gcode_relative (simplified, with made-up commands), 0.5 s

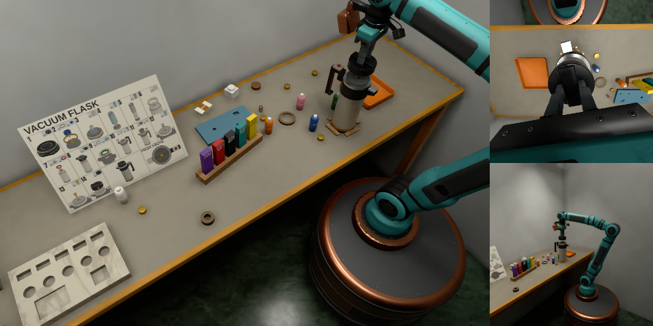R 370 70 303, 1 0 -100, -33 94 0, 28. Camera -294 839 1017, 53 -28 -80, -46 -89 1

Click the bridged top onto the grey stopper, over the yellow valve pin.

G91 G1 X-2.4 Y1.2 Z-5.9 A0.0 B0.3 C0.0 S0.4
